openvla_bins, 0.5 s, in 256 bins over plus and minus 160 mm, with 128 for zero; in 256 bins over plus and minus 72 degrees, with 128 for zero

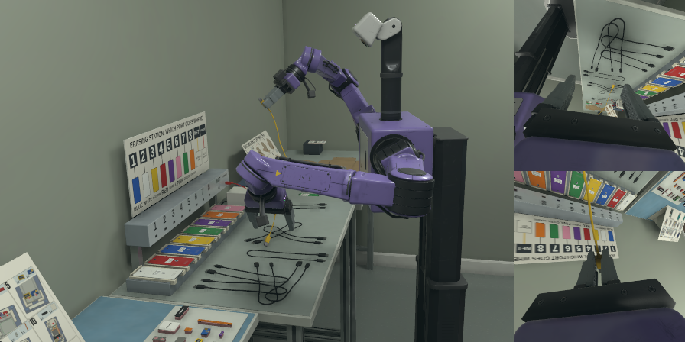R 32 -226 1708, -70 71 -5, 29 22 -93, 13. L 43 134 1318, 21 65 73, -95 -3 30, 84. Base. Camera 691, -5 -97 -24

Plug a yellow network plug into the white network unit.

116 61 99 127 131 132 0 128 128 128 128 128 128 228 128 128 128
